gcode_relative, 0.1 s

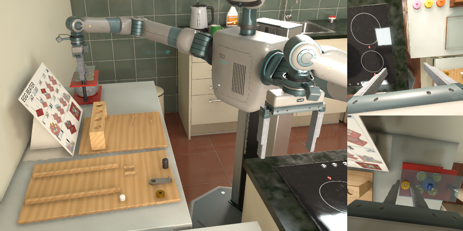R 498 -679 154, 0 0 -100, -49 -87 0, 37. L 413 473 264, 0 0 -100, 91 -42 0, 128. Base. Camera 1086 889 743, -53 -72 -46, -80 60 -1

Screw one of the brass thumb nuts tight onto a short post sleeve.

T1 G91 G1 X-0.3 Y0.2 Z0.3 A0.0 B-0.2 C11.3 S36.7
